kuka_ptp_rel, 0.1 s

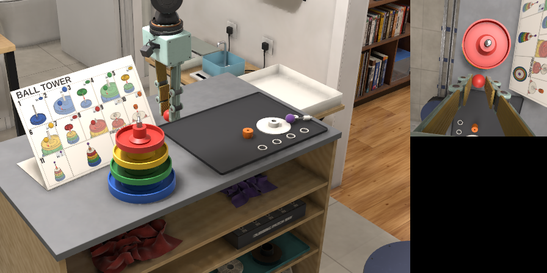R joints -16 51 71 0 59 -27, 946 257 1082, -2 -1 -100, 68 -73 0, 34. Torso joints 228. Base. Camera 732 1785 1888, 6 -86 -50, -100 -8 1

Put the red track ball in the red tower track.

PTP_REL {A1 -0.23, A2 1.25, A3 -2.51, A4 0.00, A5 1.26, A6 0.23}
GRIP(24.2)
